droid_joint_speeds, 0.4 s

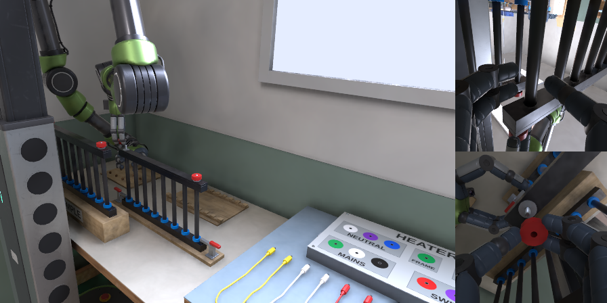R joints -68 -39 134 -15 -59 -156, 178 -46 272, -1 -1 -100, -68 -73 2, 18, tips 0 -17 145, 12 19 146, -12 17 146. L joints -15 0 45 94 -86 135, 201 -44 175, -76 -65 0, 65 -76 0, 26, tips 0 22 146, 12 -21 146, -12 -21 147. Torso joints 836. Base. Camera -420 -995 619, 73 59 -34, 64 -77 3

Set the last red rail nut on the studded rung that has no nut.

[0.18, 0.06, -0.03, 0.14, -0.07, -0.22, 0.98, 0.000, 0.000, 0.000, 0.000, 0.000, 0.000, 0.000, 0.000, 0.000, -0.02, -0.03, 0.04, 0.02, 0.03, 0.01, 0.79, 0.000, 0.000, 0.000, 0.000, 0.000, 0.000, 0.000, 0.000, 0.000, 0.000, 0.000, 0.000, 0.000]
